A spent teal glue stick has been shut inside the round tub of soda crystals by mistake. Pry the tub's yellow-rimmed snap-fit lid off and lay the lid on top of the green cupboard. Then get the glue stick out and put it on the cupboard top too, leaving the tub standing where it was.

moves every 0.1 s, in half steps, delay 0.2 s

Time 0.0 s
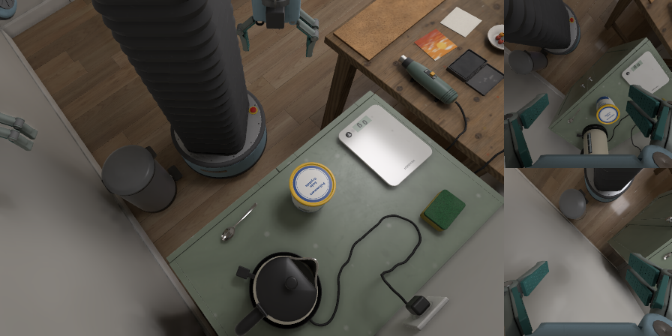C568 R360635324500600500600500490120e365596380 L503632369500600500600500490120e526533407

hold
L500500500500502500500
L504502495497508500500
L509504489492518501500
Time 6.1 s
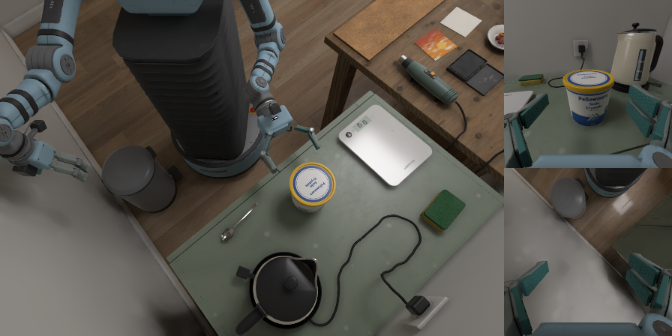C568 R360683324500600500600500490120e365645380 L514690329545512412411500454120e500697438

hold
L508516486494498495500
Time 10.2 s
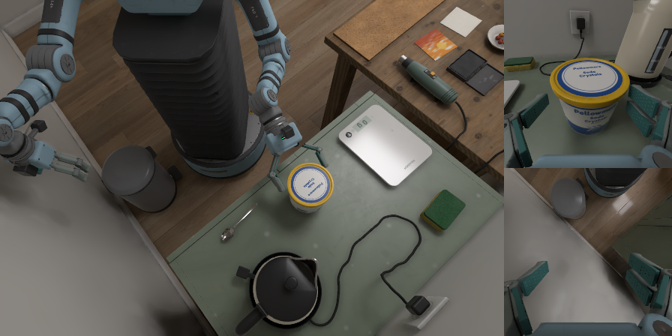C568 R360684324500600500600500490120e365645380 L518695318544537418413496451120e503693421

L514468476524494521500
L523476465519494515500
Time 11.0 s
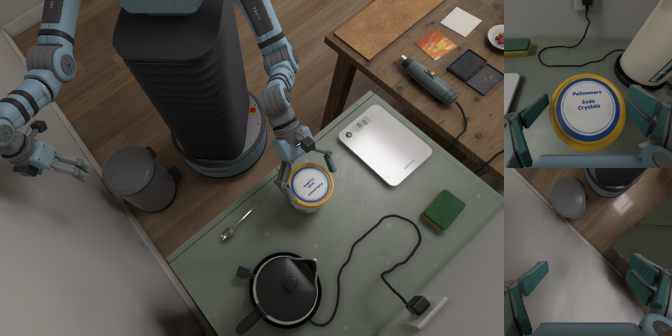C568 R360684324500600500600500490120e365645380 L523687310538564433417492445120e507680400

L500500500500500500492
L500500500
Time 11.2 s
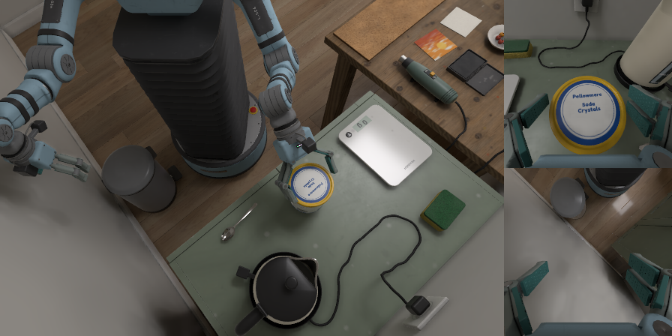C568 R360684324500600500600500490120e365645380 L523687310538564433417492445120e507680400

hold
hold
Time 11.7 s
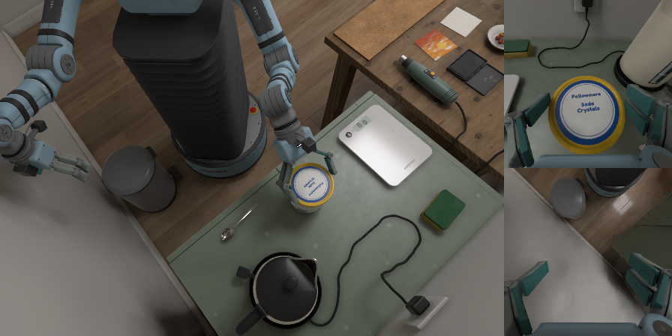C568 R360684324500600500600500490120e365645380 L523687310538564433417492445115e507680400

L497476498
L480460484500498500500
L459452468500494500500
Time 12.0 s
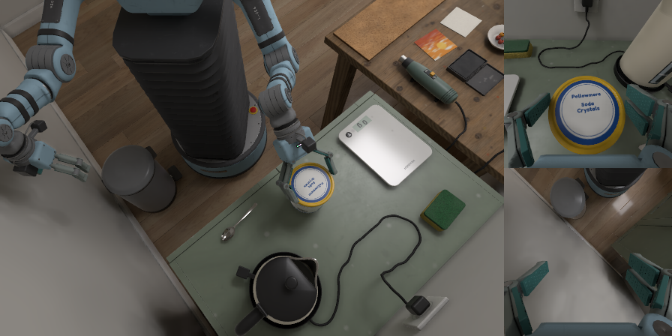C568 R360684324500600500600500490120e365645380 L523686310538564433417492445115e507680400

L440450453500490500500
L429454444498490499500
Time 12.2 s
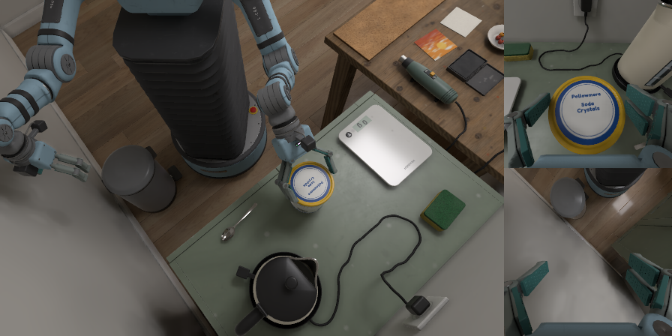C568 R360684324500600500600500490120e365645380 L522682308538564433417492444115e505679397

L423468439498490499500
L423488439497490500500
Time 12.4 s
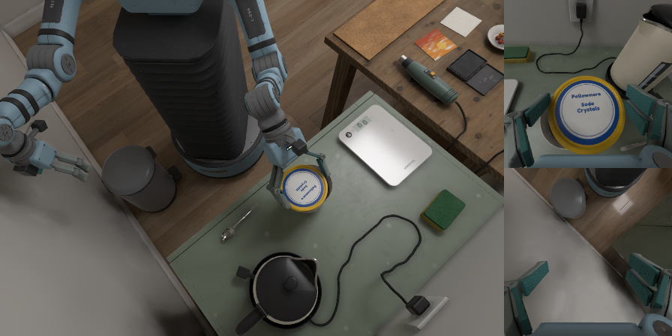C568 R360684324500600500600500490120e365645380 L516677303541564435419492441115e496675389

L436526449497492500500
L448564459497496500500
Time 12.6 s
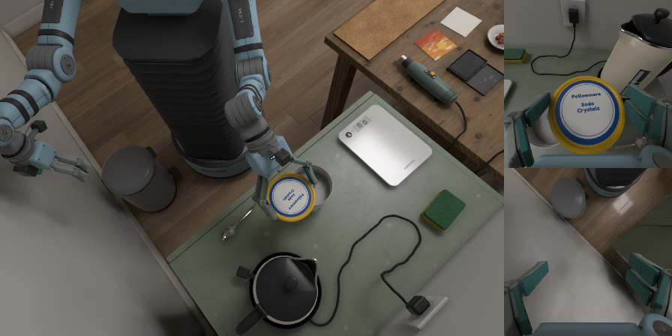C568 R360684324500600500600500490120e365645380 L507673297544564437422492438115e485670382

L464592472497498500500
L478600483497498500500
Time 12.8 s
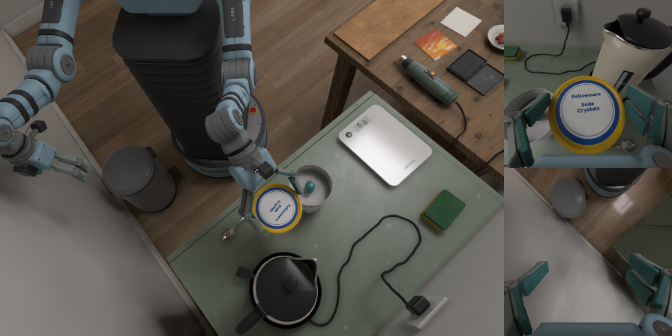C568 R360684324500600500600500490120e365645380 L500675291546564439425492435115e477666379

L486604492
L491596495
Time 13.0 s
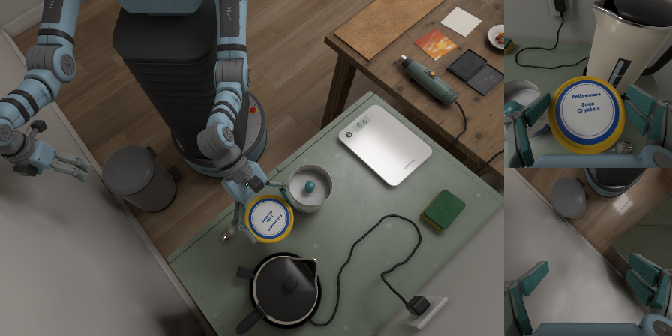C568 R360684324500600500600500490120e365645380 L496684287548564440426492433115e474666379

L496584499
L497568500
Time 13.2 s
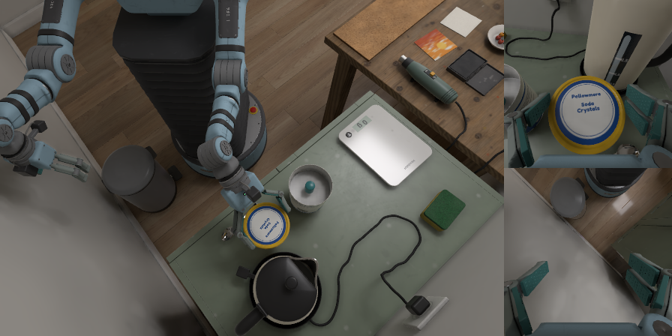C568 R360684324500600500600500490120e365645380 L495695286548563440426492433115e472668380

L499552502
L499534502
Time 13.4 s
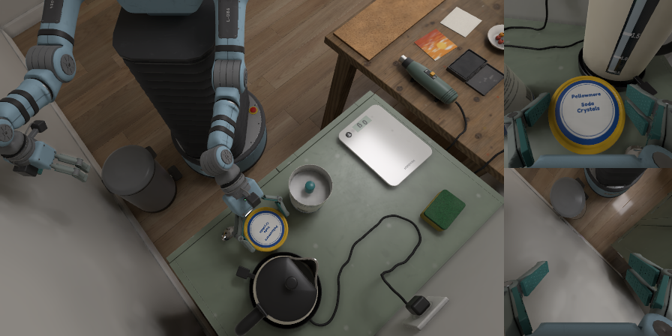C568 R360684324500600500600500490120e365645380 L494704286548563439426492433115e472668380

L500518503
hold
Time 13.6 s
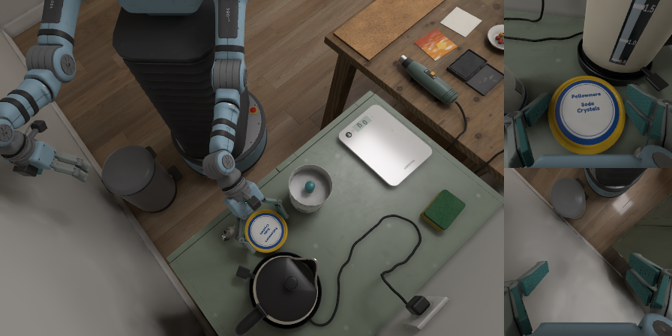C568 R360684324500600500600500490120e365645380 L494710286548563439426492433115e472668380

hold
hold
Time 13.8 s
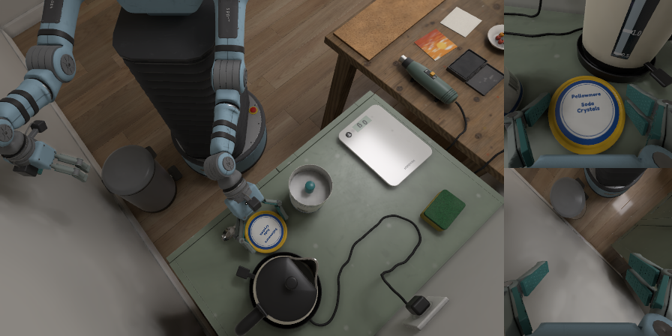C568 R360684324500600500600500490120e365645380 L494712286548563439426492433115e472668380

L500500500500500500510
hold
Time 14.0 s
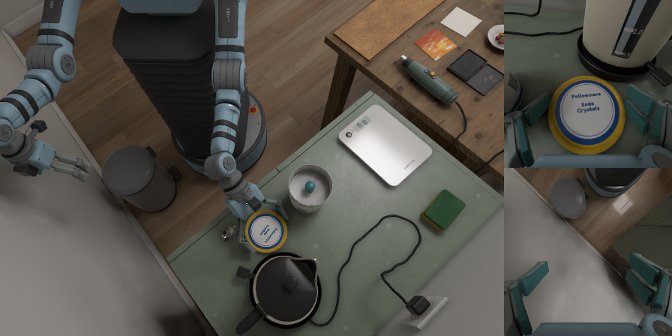C568 R360684324500600500600500490120e365645380 L494712286547563439426492433115e472668380

hold
hold
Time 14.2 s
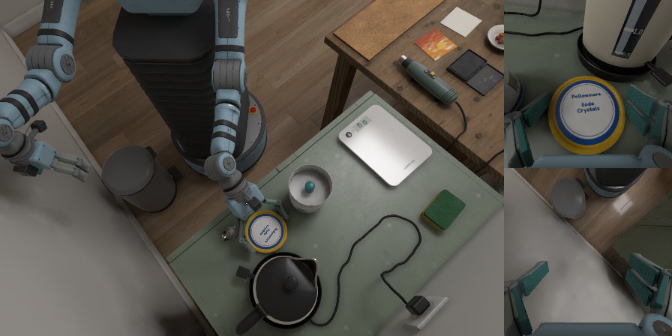C568 R360684324500600500600500490120e365645380 L494712286547563439426491433120e472668380

L500494500
L499482502
L499464504502502501460
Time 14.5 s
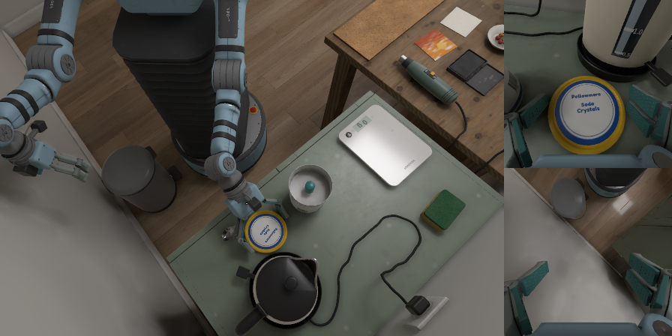C568 R360684324500600500600500490120e365645380 L494712286547563439426492433120e472668380

L498442506504504501460
L503424510509506502460
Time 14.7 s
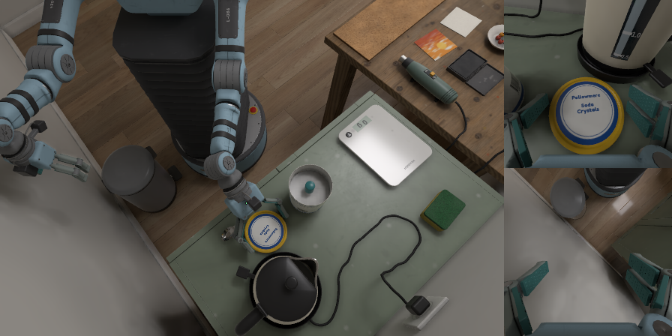C568 R360684324500600500600500490120e365645380 L494711286547563439426492433120e472668381

L507414513510510503460
L514410521512512504476
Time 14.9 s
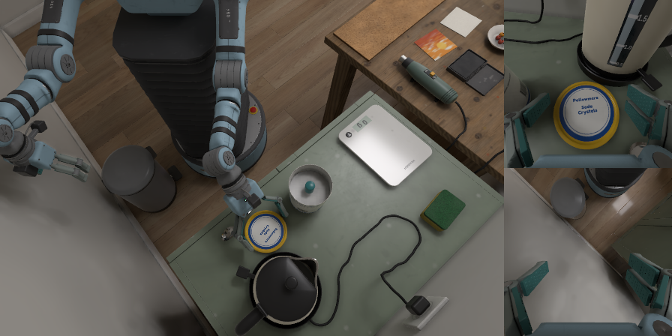C568 R360684324500600500600500490120e365645380 L493705286546565439425492435111e472669381

L522412530512514504500
L530424539515514504500
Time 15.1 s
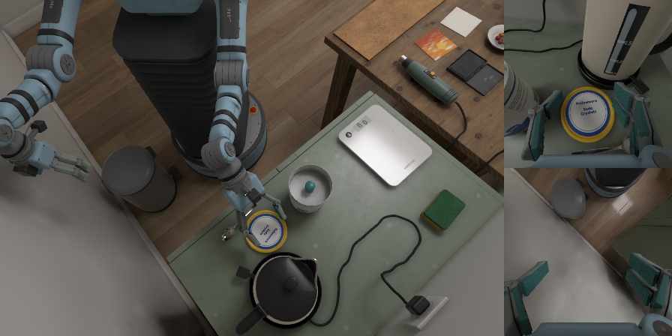C568 R360684324500600500600500490120e365645380 L494696288543567440422493437073e474669381

L540436549516516505500
L551450558518516506500
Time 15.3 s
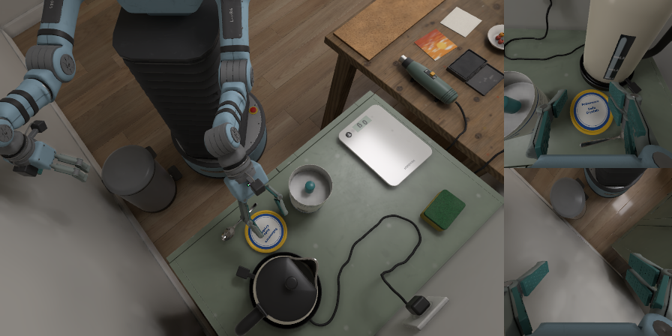C568 R360684324500600501600500490120e365645380 L495688290539570440420494440070e477669381

L559466567519516505500
L564484571518516504500
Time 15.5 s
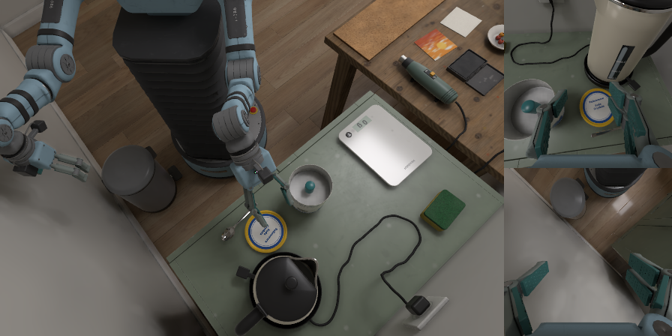C568 R360684324500600501600500490120e365645380 L500679296533574442416496447070e483668380

L564498571518516504500
L557506563515512504500
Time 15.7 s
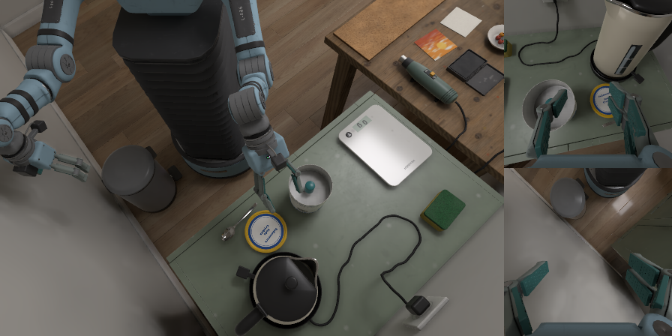C568 R360684324500600501600500490120e365645380 L506675304528578445412497452070e491668382

L544508550513510503500
L528506532
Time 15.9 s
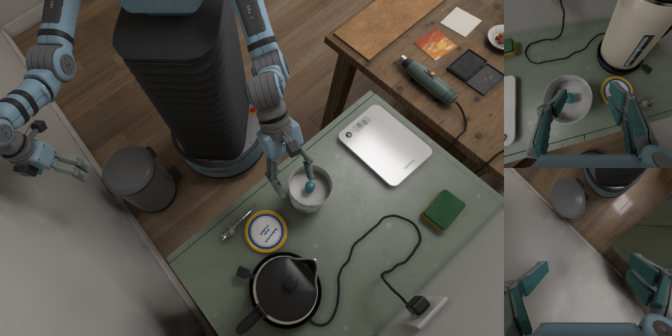C568 R360684324500600501600500490120e365645380 L512674311524582447409499458070e502668385

L513504516
hold
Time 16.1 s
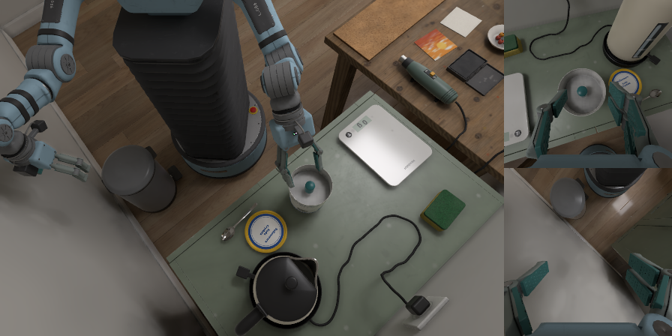C568 R360684324500600500600500490120e365645380 L517675317521584450408500461070e509668389

L500500500503500500500
hold
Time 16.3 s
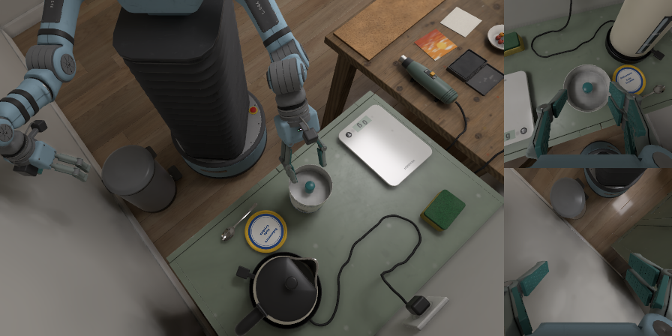C568 R360684324500600500600500490120e365645380 L519675319520584450408500462070e512668391

hold
L507526488500500500466
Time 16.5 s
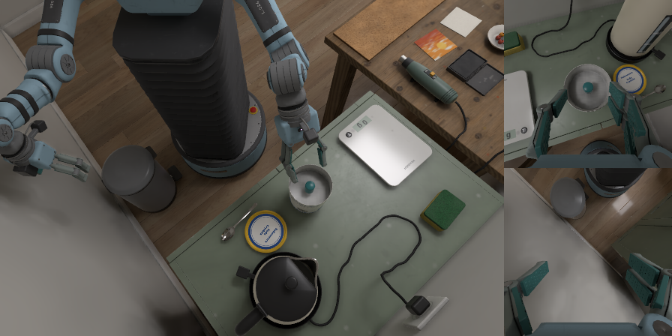C568 R360684324500600500600500490120e365645380 L519676318520585451408500462070e512668390

L511552476
L511562473
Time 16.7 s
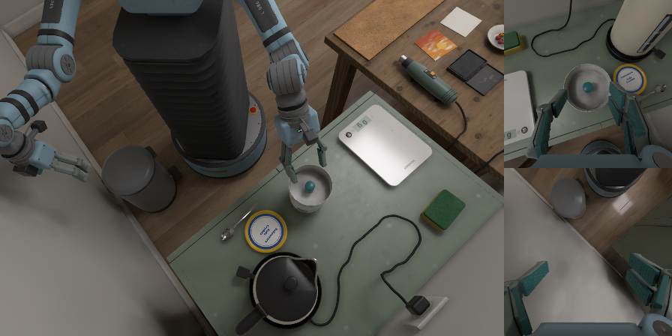C568 R360684324500600500600500490120e365645380 L519676318520585451407500462070e512668390

L509556476
L507544485
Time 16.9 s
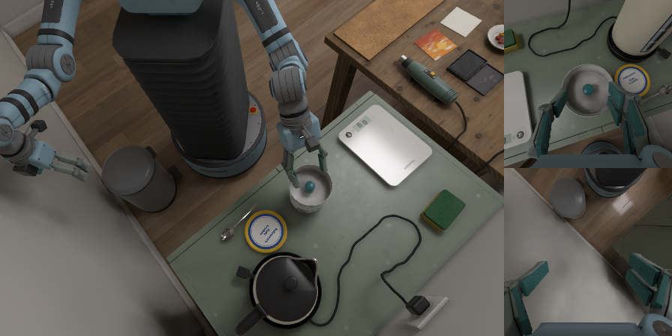C568 R360684324500600500600500490120e365645380 L520681316520585452408500462062e511669391

L503528492
L502514497
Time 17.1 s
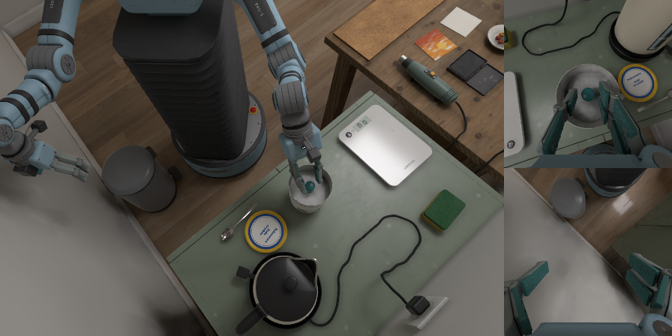C568 R360684324500600500600500490120e365645380 L521687313520585452407500462036e510670391

hold
hold
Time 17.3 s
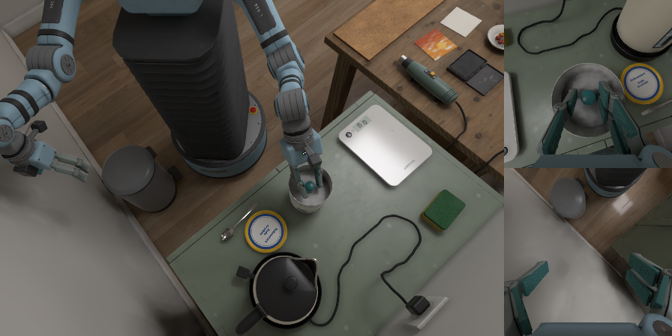C568 R360684324500600500600500490120e365645380 L521691312520585452407500462036e509671392

L500500500499500502484
hold
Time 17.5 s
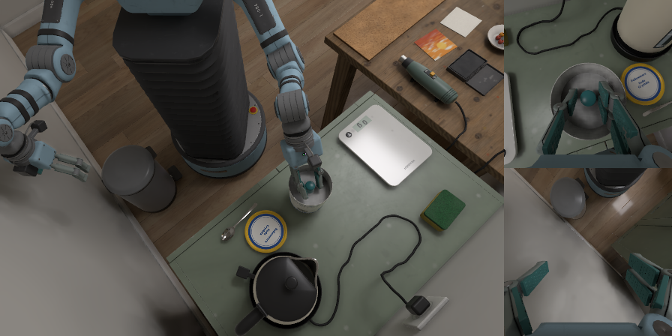C568 R360684324500600500600500490120e365645380 L521691312520585452407500462036e509672392

hold
hold
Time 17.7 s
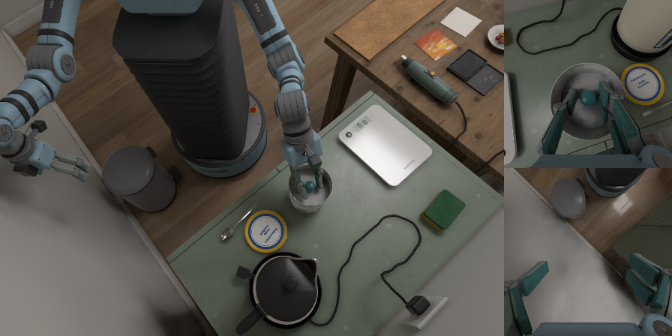C568 R360684324500600500600500490120e365645380 L521691312520585451407500462035e510672392

hold
hold
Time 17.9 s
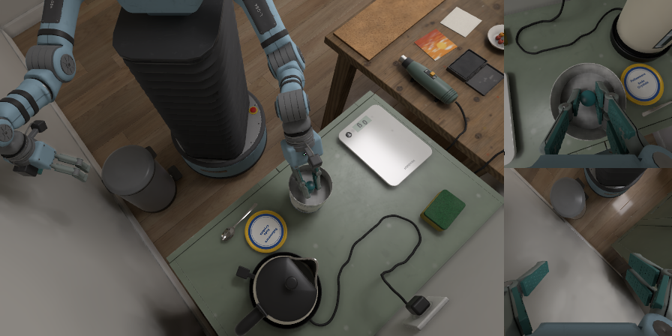C568 R360684324500600500600500490120e365645380 L521691312520585451407500462024e510672392

L502470501
L503436502
L508412503501498498500
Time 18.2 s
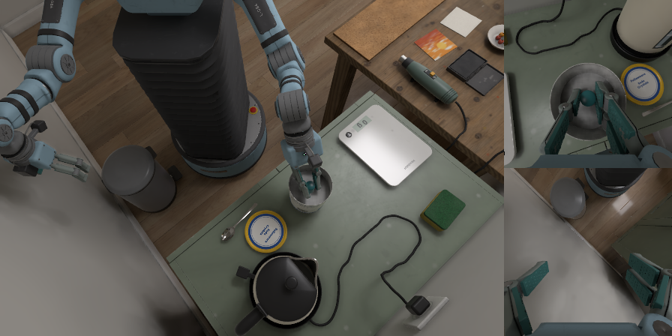C568 R360684324500600500600500490120e365645380 L521691312520585451407500462024e510672393

L516402505
L534402509500496500500
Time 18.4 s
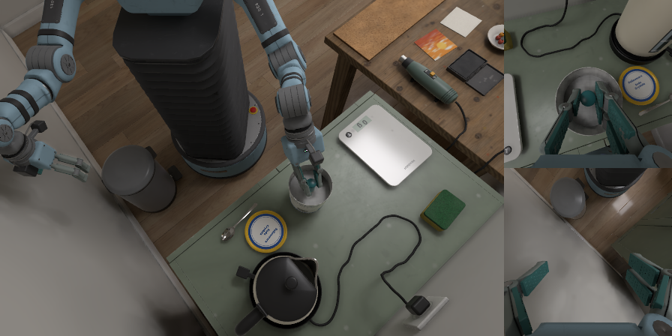C568 R360684324500600500600500490120e365645380 L522685312520585451407500462024e511669391

L553414514500494500500
L574442520500492500500
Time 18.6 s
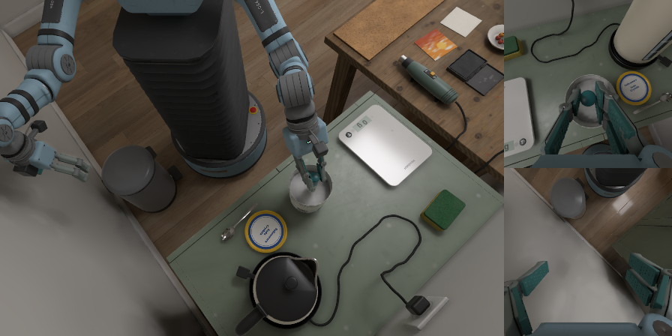C568 R360684324500600500600500490120e365645380 L523677312520585451408500461024e511664387

L589470522500490500500
L589510522498490499500
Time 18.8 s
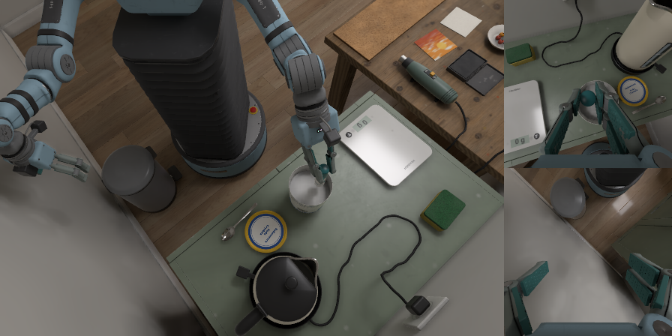C568 R360684324500600500600500490120e365645380 L529665314521585452409500460024e515657385

L581546520498492499500
L560572514500494497500
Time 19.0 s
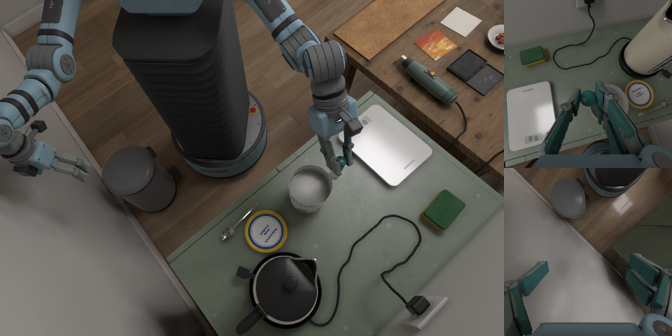C568 R360684324500600500600500490120e365645380 L538662316522585453410499456024e520653387

L540584511501496498500
L522580507
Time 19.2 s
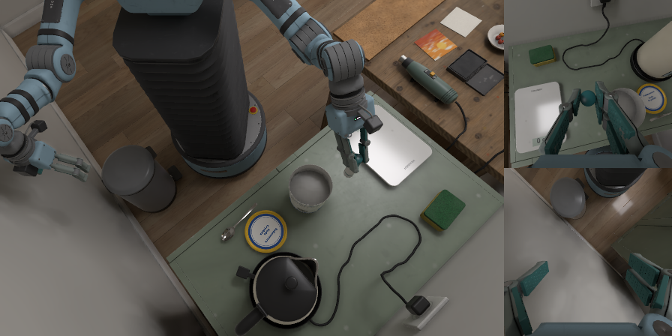C568 R360684324500600500600500490120e365645380 L547666318524585453411499454024e526654392

L509574505498498499500
L502562504
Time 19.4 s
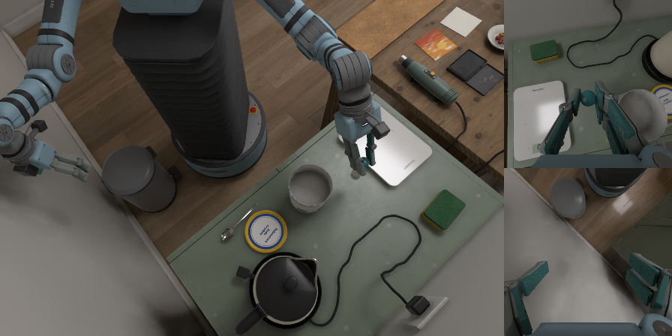C568 R360684324500600500600500490120e365645380 L551673319525585454412500452024e529657397

L500550503
L499536502
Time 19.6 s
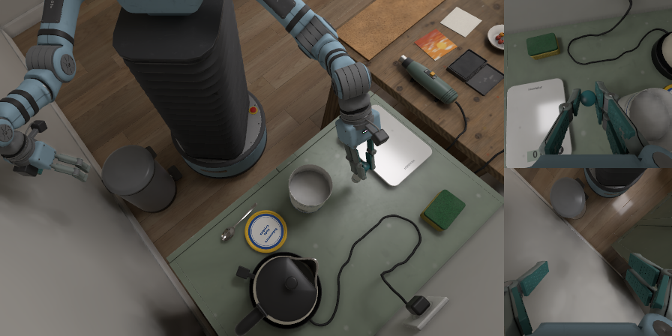C568 R360684324500600500600500490120e365645380 L554683320526585454413500451024e529660400

L499524502
L499512502
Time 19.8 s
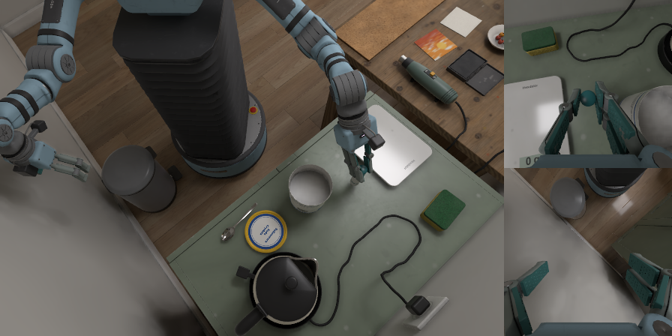C568 R360684324500600500600500490120e365645380 L554689320526585454413500451024e529662402

hold
hold
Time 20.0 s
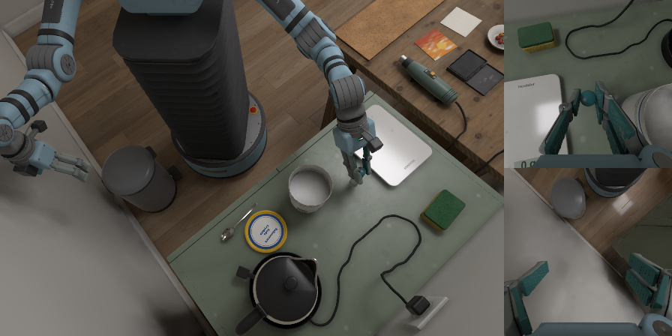C568 R360684324500600500600500490120e365645380 L554691320526585454413500451024e529663403

L500500500500500500524
hold
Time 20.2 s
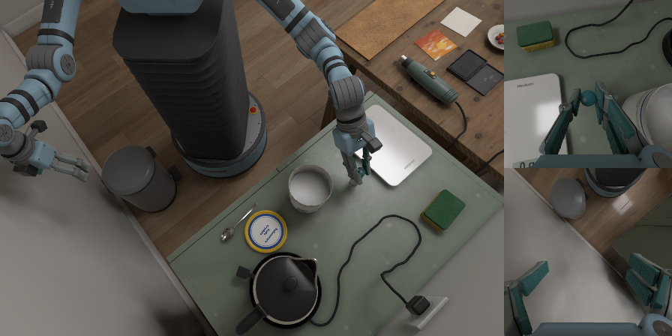C568 R360684324500600500600500490120e365645380 L554692320526585454413500451024e529663403

hold
hold
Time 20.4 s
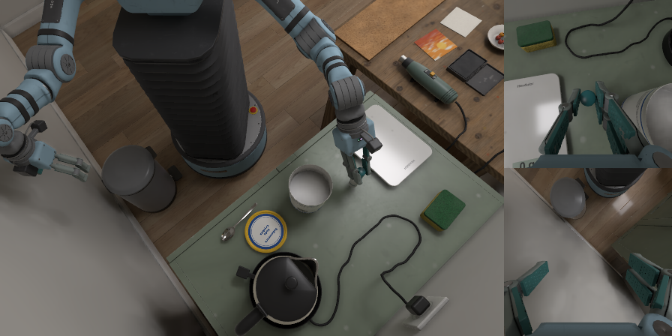C568 R360684324500600500600500490120e365645380 L554692320526585454413500451029e529663403

hold
hold
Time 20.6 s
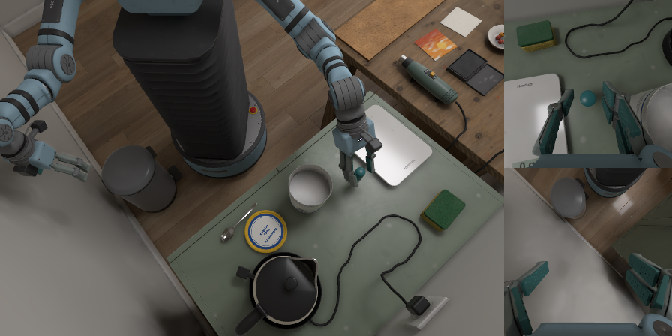C568 R360684324500600500600500490120e365645380 L554693320526585454413500451048e529663403

L498492503500500500540
L494478511500500500540
L490460520500500500540
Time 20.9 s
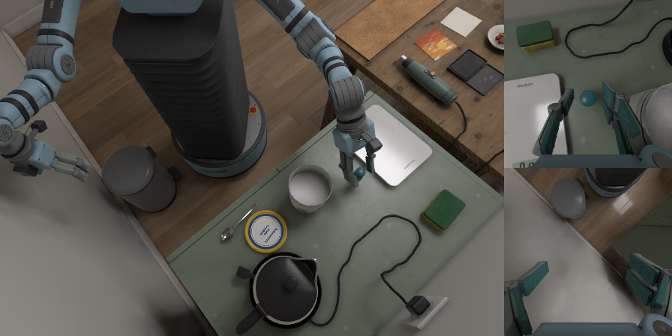C568 R360684324500600500600500490120e365645380 L554692320526585454413500451048e529663403

L485444529502500501531
L480434535502500501500
